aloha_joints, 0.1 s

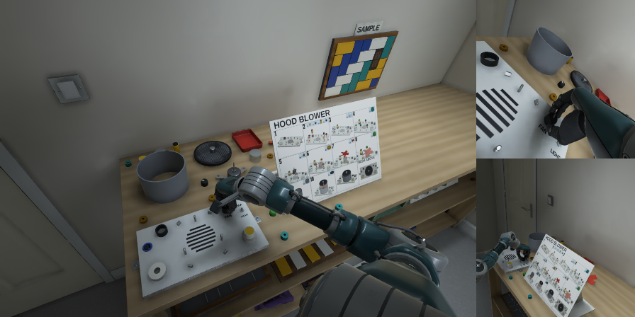R joints -16 52 11 121 34 -65 32, 447 -364 921, 7 -1 -100, 98 -19 7, 18, tips 15 31 124, 24 65 125, 6 63 124, -10 42 56, -22 42 51. Torso joints 762. Base. Head -46 40. Camera 110 -67 1493, 53 -55 -64, -72 -69 0
[-0.287, 0.911, 0.194, 2.112, 0.586, -1.134, 0.561, 0.19, 0.015, 0.031, 0.124, 0.024, 0.065, 0.125, 0.006, 0.063, 0.124, -0.010, 0.042, 0.056, -0.022, 0.042, 0.051, 0.762, 0.000, 0.000, 0.000, -0.806, 0.697]

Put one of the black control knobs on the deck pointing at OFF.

[-0.288, 0.906, 0.189, 2.103, 0.580, -1.123, 0.558, 0.03, 0.017, 0.041, 0.121, 0.023, 0.055, 0.122, 0.006, 0.061, 0.124, -0.011, 0.043, 0.056, -0.021, 0.041, 0.052, 0.762, 0.000, 0.000, 0.000, -0.806, 0.697]
